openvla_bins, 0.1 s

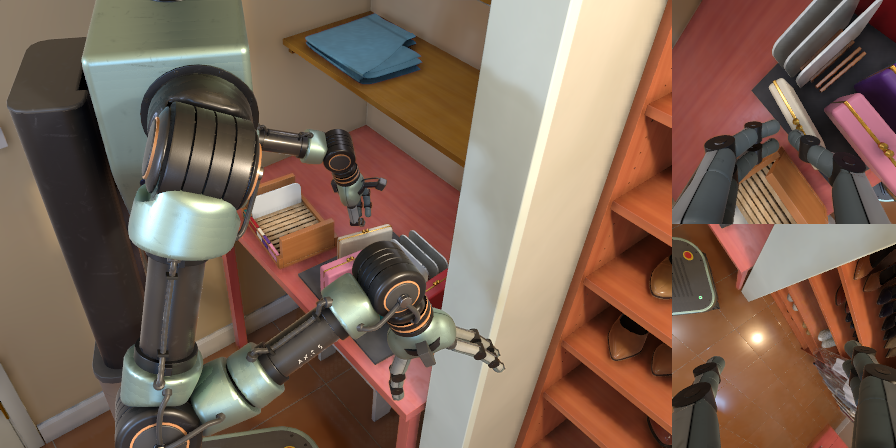R 156 215 945, 40 64 66, 91 -37 -19, 126, tips 0 -75 146, 12 74 147, -12 74 147. L 62 -18 1589, 25 59 77, -18 81 -56, 9, tips 0 13 146, 12 -13 146, -12 -13 146. Base. Camera 1185, 0 -75 -66

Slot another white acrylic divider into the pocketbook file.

128 128 128 128 128 128 255 128 128 128 128 128 128 128 128 128 134 131 125 129 139 137 18 128 128 128 128 128 128 128 128 128 128 128 128
